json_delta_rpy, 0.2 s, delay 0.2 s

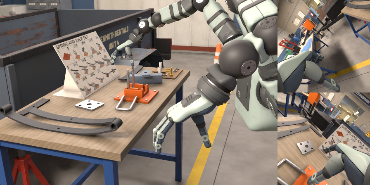R 550 -489 988, 9 19 -98, 96 -27 3, 81, tips 12 -11 103, 20 88 105, 5 90 105, -8 34 55. L 369 423 1058, 0 0 -100, -100 0 0, 81, tips 13 10 103, 18 -89 104, 3 -89 105, -11 -90 102. Base. Camera 439 1028 1388, 2 -94 -34, -100 -1 -3

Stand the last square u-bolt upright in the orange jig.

{"right": {"position": {"x": 0.3, "y": 0.6, "z": 0.1}}, "left": {"position": {"x": 0.3, "y": 0.7, "z": -0.4}}, "base": {"forward": -16.5, "left": 30.5, "turn_left": -1.6}}
